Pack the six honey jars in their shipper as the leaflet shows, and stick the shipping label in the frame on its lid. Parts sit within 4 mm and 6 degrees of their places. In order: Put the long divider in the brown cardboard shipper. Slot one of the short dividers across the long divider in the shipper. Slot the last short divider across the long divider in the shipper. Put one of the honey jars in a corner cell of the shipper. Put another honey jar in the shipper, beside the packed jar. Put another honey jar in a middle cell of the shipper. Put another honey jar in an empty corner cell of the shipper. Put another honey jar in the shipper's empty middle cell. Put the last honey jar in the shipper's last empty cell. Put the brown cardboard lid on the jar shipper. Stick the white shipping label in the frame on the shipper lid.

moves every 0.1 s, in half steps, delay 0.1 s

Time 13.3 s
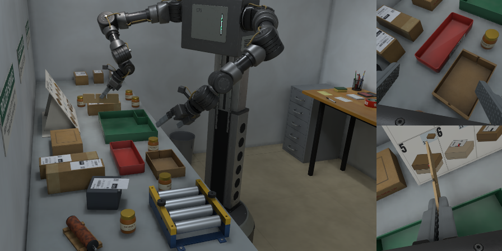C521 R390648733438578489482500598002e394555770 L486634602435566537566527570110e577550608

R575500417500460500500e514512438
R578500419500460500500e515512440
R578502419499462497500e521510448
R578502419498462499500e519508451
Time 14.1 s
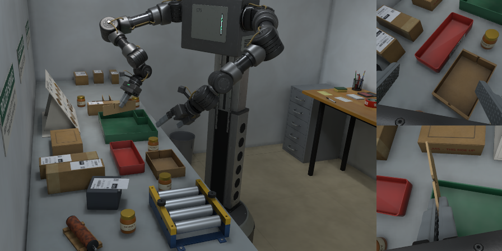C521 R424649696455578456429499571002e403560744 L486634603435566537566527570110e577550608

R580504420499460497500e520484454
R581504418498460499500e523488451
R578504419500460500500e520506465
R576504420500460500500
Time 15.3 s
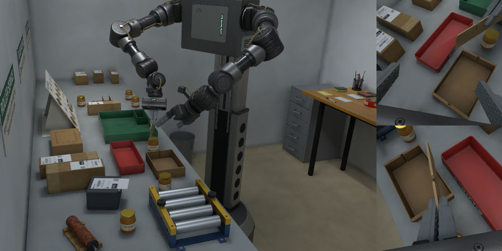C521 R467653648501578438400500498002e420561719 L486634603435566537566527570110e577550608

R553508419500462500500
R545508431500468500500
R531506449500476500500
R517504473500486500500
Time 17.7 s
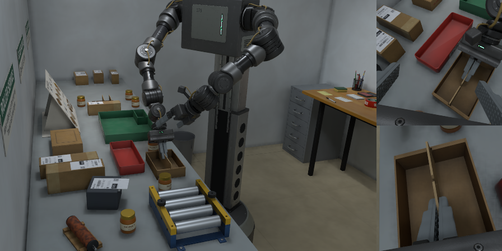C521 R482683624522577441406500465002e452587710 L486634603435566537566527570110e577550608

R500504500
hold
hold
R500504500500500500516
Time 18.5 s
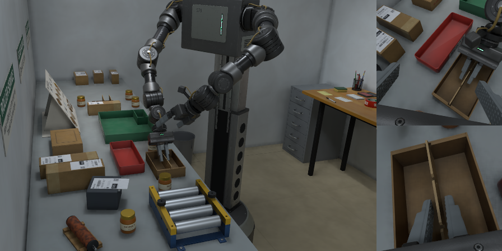C521 R482685624522577441406500465018e454588710 L486634603435566537566527570110e577550608

hold
R499488502
R497468501
R498446499
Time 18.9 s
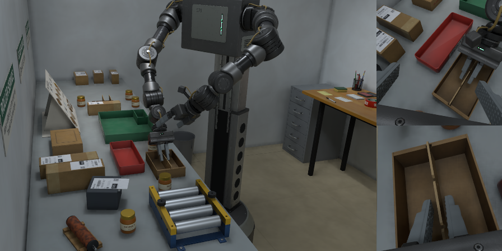C521 R482683625522577441406500465018e453588710 L486634603435566537566527570110e577550608

R498430499
R494416503501502498500
R482408513503508499500
R464422526502518501514
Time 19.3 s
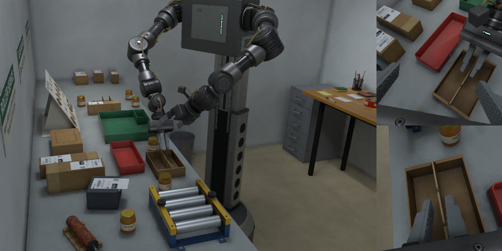C521 R481668625521577440406500467018e442578710 L486634602435566537566527570110e577550608

R440452541502528501500
R422478554503536499500
R417490560503538499500
R418494566503540499500
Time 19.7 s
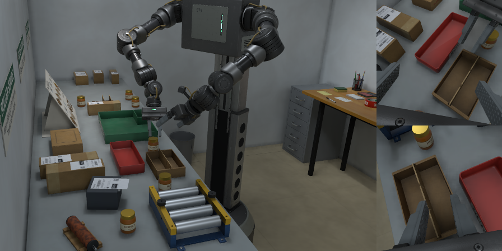C521 R466658635506578438400500491032e425570718 L486634602435566537566527570110e577550608

R421496569503540499500
R425496571502540501500e455496551
R425496576502540501500
R425496578503538499500
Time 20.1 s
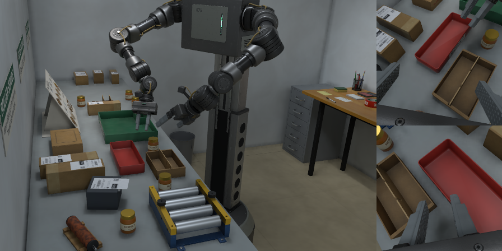C521 R450657650488579440402500520032e415569730 L486634602435566537566527570110e577550608

R427498584503540499500
R431496586502540501500
R433498589502540501500
R434498592503540499500e471504559
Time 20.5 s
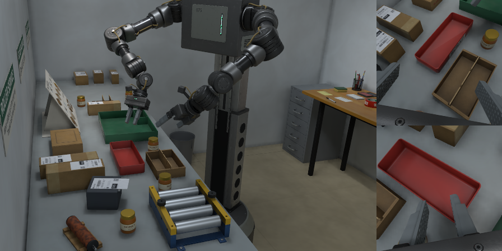C521 R437656666474580446410500543032e409570740 L485634603435566537566527570110e577550608

R438498594503540499500e477506558
R439498595503540499500e479506557
R439500599503540499500
R441500600500540500500
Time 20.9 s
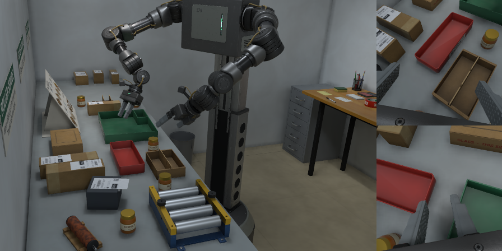C521 R424656686461581456426501567032e403571753 L486634602435566537566527570110e577550608

R444502604500540500500
R446502605502540501500
R447502606503540499500e497506546
R449502607503542499500e493500539
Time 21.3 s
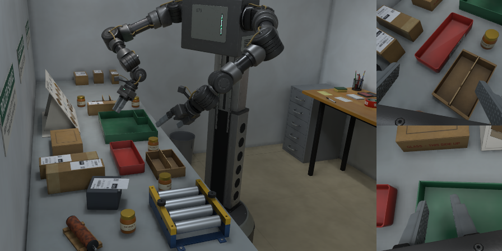C521 R412656707450581469448501585032e401574766 L486634603435566537566527570110e577550608

R451502607503542499500e488484528
R454504607503540499500e485466517
R454504607503540499500e480454512
R455502608500540500500e483452516
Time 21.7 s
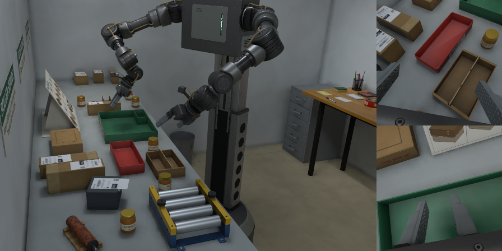C521 R401656732444582487478501598032e397567774 L486634603435566537566527570110e577550608

R459502609500540500500e484454521
R460502608503542499500e488468536
R461504606503542499500e491480556
R462504607501540498500e500482570
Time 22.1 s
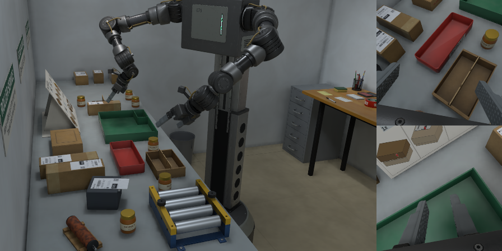C521 R393656754443582504507500600032e395560783 L486634602435566537566527570110e577550608

R465504606500540500500
R466504604500540500500
R468504601500540500500
R471504600501540498500
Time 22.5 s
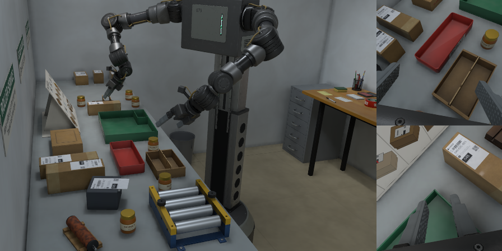C521 R386657773446582518532501595032e395558794 L486634603435566537566527570110e577550608

R473502596501540498500
R473502596500540500500
R473504592500540500500
R476506589500540500500
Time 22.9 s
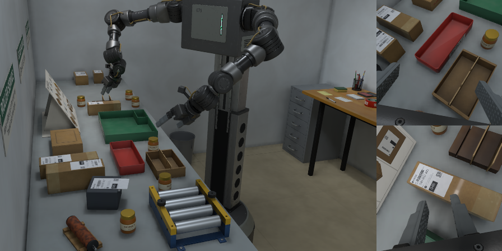C521 R380658796455582535561500579032e398553811 L486634603435566537566527570110e577550608

R477504583500538500500
R479504579500538500500
R478504577500538500500
R478506577500540500500
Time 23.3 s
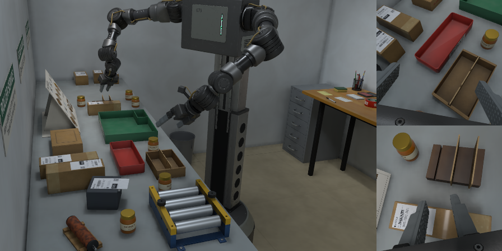C521 R375659813466582546581500559032e400552817 L486634603435566537566527570110e577550608

R480506573500540500500
R481504567500536500500
R485504560500532500500
R489502542500524500500
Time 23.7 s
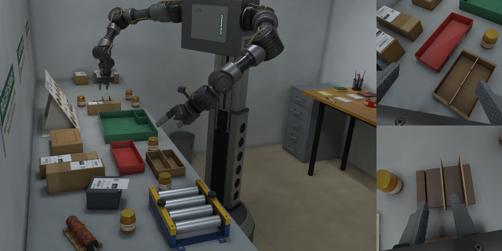C521 R371661827480583553593500536032e401552820 L485634603435566537566527570110e577550608

R496500521500512500500
hold
hold
hold
R496516512500500500490
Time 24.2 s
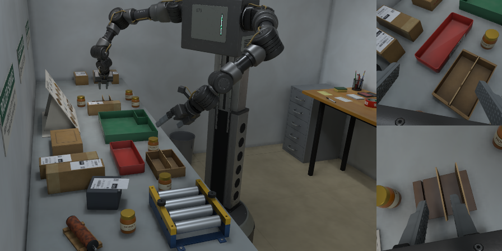C521 R370661830483583554595500531032e401552820 L486634603435566537566527570110e577550608

R492534523
R490548533
R488554536
R489550535
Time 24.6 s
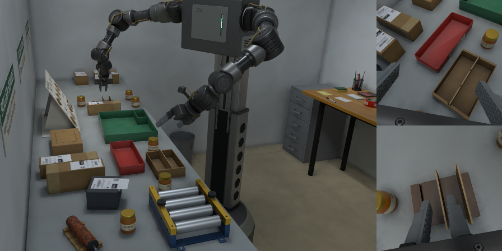C521 R369667834483582554595500531022e401555818 L486634603435566537566527570110e577550608

R491542529
R493538526e501528480
R492538523
R492534520
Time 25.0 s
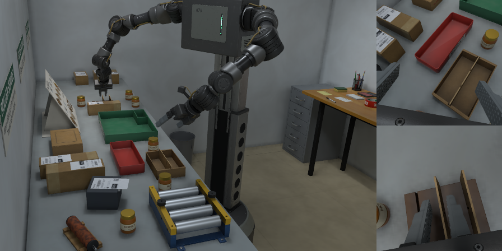C521 R367677841483583554595500531022e401564813 L486634603435566537566527570110e577550608

R494528520
R496518512
hold
hold
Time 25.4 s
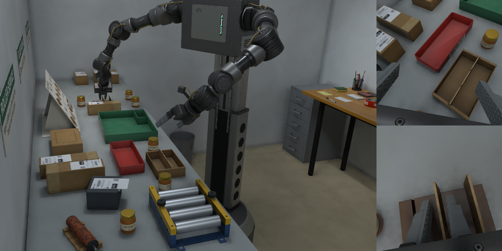C521 R365682844483583554595500531022e402568812 L485634603435566537566527570110e577550608

R501498498500498500478
hold
R500500500500500500500
hold
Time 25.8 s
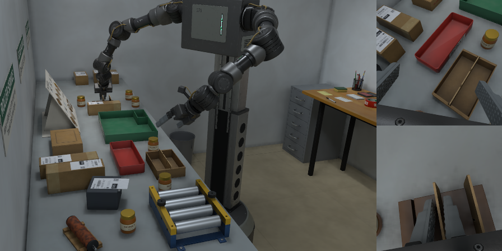C521 R365682844482583554595500531002e402568812 L486634602435566537566527570110e577550608

hold
hold
R500482500
R500460500
R501438503
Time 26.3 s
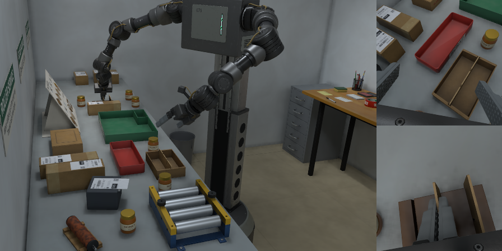C521 R365681844482583554595500531002e402567812 L486634603435566537566527570110e577550608

R502422501
R500406496500498500500
R500398487500494500500
R501418464500484500500
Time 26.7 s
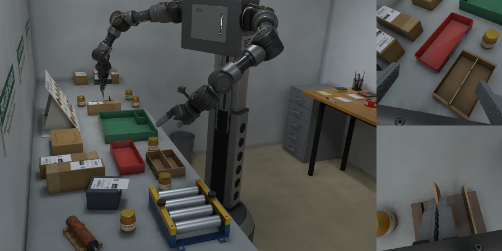C521 R365666844482583553595500532002e402553822 L485634603435566537566527570110e577550608

R502444440501472498500
R501470424503464499500
R502482418502462501500
R504488414500460500500
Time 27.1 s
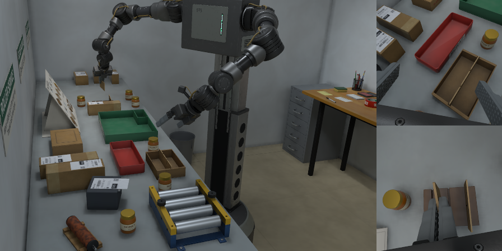C521 R366652831471582549586500551002e404545829 L486634603435566537566527570110e577550608

R507490418500460500500
R510490420500460500500
R512490421500460500500
R514490422498460499500
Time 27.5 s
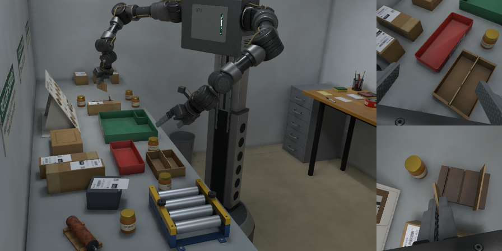C521 R367650816460582540570500571002e404545828 L486634603435566537566527570110e577550608

R516492425498462499500
R518492426500460500500
R520492427500460500500e494498486
R524492429500460500500
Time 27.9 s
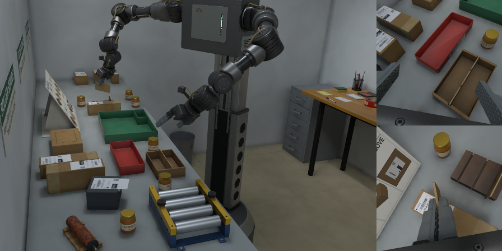C521 R370648800450583527547500588002e403546826 L485634603435566537566527570110e577550608

R525492430500460500500
R528494433500460500500
R528494433498460499500
R530494434498460499500
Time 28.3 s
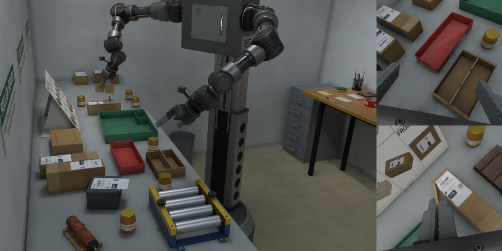C521 R376647785445582512520499598002e402546824 L486634602435566537566527570110e577550608

R533494436498460499500
R535496437500460500500
R536496440500460500500
R539496439498460499500
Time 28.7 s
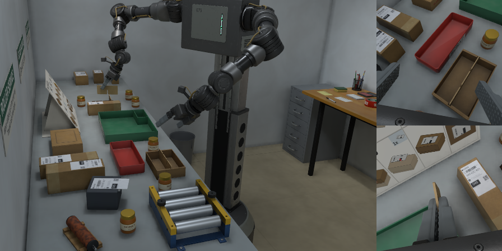C521 R383646770444583494488499599002e402547824 L486634603435566537566527570110e577550608

R539494442498460499500
R540496444500460500500
R542496445499458502500
R544498446498458499500
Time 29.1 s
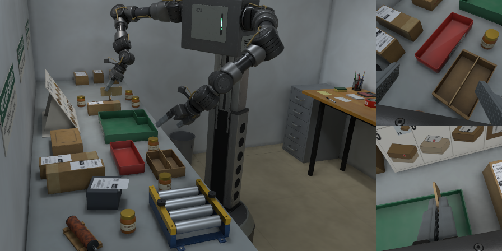C521 R390645760448583480463499593002e402547824 L486634603435566537566527570110e577550608

R543498448498460499500
R545498449500460500500e493506483
R546498450500460500500
R548498451498460499500
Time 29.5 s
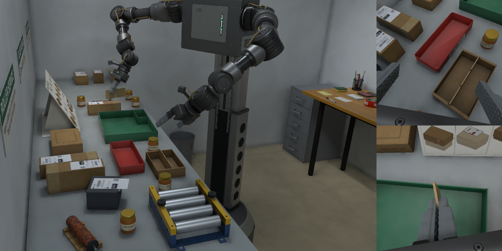C521 R400645749456583465438500579002e402549823 L486634603435566537566527570110e577550608

R548500455500460500500
R548498455500460500500
R550500456500460500500
R551500459498460499500
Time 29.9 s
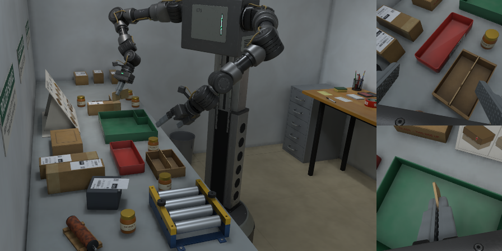C521 R409644739467583454418500558002e400551819 L486634603435566537566527570110e577550608

R551500459498458499500
R550500461500460500500
R552500461500460500500
R553502462500460500500e488506462
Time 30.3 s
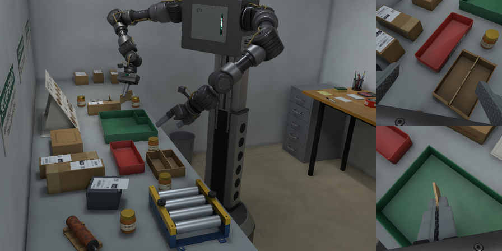C521 R421644729484582446404500528002e399554813 L486634603435566537566527570110e577550608

R551502463500460500500
R550502465501460498500
R552502466501460498500
R551502468500460500500
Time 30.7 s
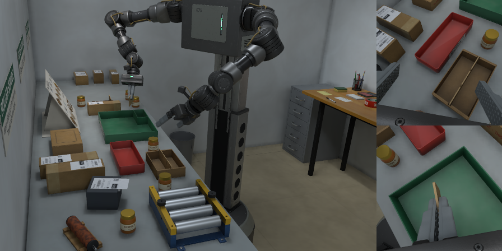C521 R431645723498583444400500503002e397555807 L486634603435566537566527570110e577550608

R550502469500460500500
R550502469500460500500
R548502469500460500500
R548502469500460500500e491500439
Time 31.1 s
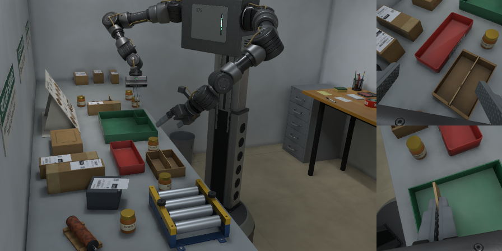C521 R441645716515583446403500474002e395557797 L486634603435566537566527570110e577550608

R549502471500460500500
R549502471500460500500
R546502472500460500500
R543502473500460500500
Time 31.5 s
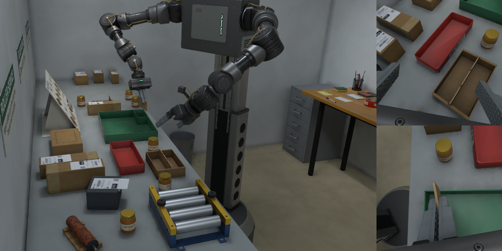C521 R451646710530582452415500447002e394557785 L486634602435566537566527570110e577550608

R544504476501460498500
R542504477501462498500
R540502476500462500500
R538502475500462500500e511494427
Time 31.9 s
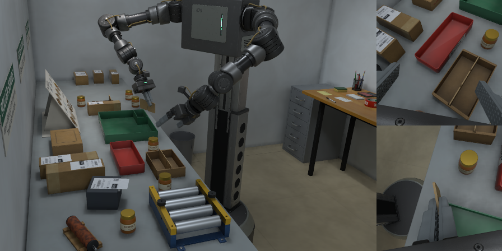C521 R460647704543582462433500425002e395558771 L486634603435566537566527570110e577550608

R537502476500460500500e513488423
R535502476500460500500e516490425
R535502476500460500500
R533504476500460500500
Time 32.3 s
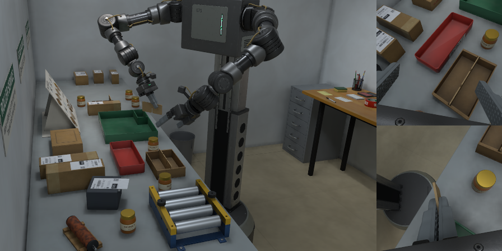C521 R468647699551582476457500410002e397556756 L486634603435566537566527570110e577550608

R530504477500462500500
R530502477500464500500
R526502480499466502500
R517502489499478502500
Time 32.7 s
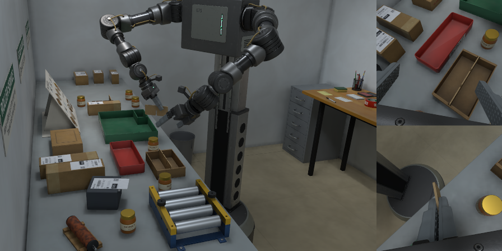C521 R475648694556582491484500401002e403555741 L486634603435566537566527570110e577550608

hold
hold
hold
hold
